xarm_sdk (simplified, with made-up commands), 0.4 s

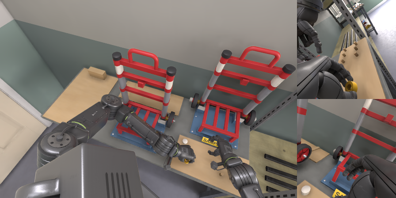R 486 -160 168, 9 39 -92, 92 32 23, 40, tips 12 13 104, 20 66 105, 5 65 105, -8 34 56, -18 33 50. L 390 -107 87, 5 -17 -98, -60 78 -17, 16, tips 13 -23 105, 20 -52 105, 5 -51 105, -8 -34 51, -18 -33 46. Base. Camera 128 -75 890, 45 34 -83, 61 -79 0
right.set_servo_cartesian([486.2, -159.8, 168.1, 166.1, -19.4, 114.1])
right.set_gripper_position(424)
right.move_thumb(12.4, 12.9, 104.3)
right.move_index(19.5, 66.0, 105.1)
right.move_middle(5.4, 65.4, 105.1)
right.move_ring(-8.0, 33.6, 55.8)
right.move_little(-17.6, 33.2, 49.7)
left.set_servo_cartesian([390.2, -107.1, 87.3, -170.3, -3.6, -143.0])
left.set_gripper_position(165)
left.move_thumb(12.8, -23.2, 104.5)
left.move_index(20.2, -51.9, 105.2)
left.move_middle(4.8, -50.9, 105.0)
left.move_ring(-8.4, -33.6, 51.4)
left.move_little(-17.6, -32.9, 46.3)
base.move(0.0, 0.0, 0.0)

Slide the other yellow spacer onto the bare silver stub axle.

right.set_servo_cartesian([488.5, -139.9, 154.0, 169.0, -17.2, 111.1])
right.set_gripper_position(427)
right.move_thumb(12.5, 12.6, 104.3)
right.move_index(19.5, 66.2, 105.1)
right.move_middle(5.4, 65.6, 105.6)
right.move_ring(-8.0, 33.6, 55.9)
right.move_little(-17.4, 33.2, 49.8)
left.set_servo_cartesian([381.0, -34.9, 116.3, -160.7, -19.4, -133.6])
left.set_gripper_position(13)
left.move_thumb(13.9, -36.1, 101.4)
left.move_index(18.9, -44.5, 102.9)
left.move_middle(4.6, -45.4, 102.8)
left.move_ring(-8.4, -34.1, 49.1)
left.move_little(-17.6, -33.4, 44.0)
